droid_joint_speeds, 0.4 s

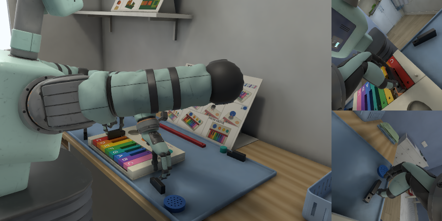R joints 103 60 -97 137 141 -130 -115, 342 -228 66, 0 0 -100, -16 -99 0, 35, tips 13 15 104, 17 63 105, 3 63 105. L joints 77 41 -59 105 161 -132 -48, 376 91 72, 0 1 -100, 100 2 0, 29, tips 13 -10 104, 13 -65 105, 5 -37 53. Torso joints 164. Base. Camera -96 -758 474, 61 72 -32, 77 -64 4

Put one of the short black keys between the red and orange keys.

[0.00, 0.00, 0.00, 0.00, 0.00, 0.00, 0.00, 0.57, 0.000, 0.000, 0.000, 0.000, 0.000, 0.000, 0.000, 0.000, 0.000, -0.06, -0.02, 0.00, -0.02, -0.07, 0.00, -0.03, 0.82, 0.000, 0.000, 0.000, 0.000, 0.000, 0.000, 0.000, 0.000, 0.000, 0.000, 0.000, 0.000, 0.000]
